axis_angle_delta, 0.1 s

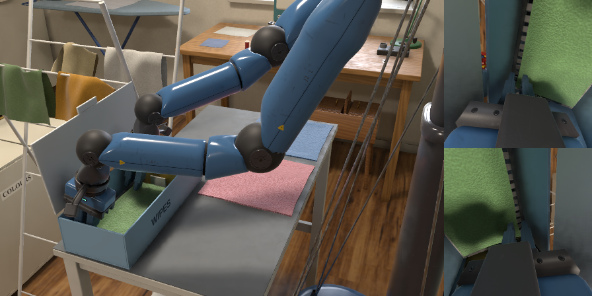R 592 173 38, 31 2 -95, 95 1 31, 16. L 590 373 38, 28 0 -96, -96 -1 -28, 16. Base. Camera -4 1001 679, 34 -81 -48, -92 -38 -1

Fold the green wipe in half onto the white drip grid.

right position: -0.1 -0.1 -0.2; rotation: -0.29 0.96 -0.02 0.2; gripper: 1.6
left position: 0.0 0.0 -0.1; rotation: -0.34 0.94 0.04 0.2; gripper: 1.6
base: 0.0 0.0 0.0
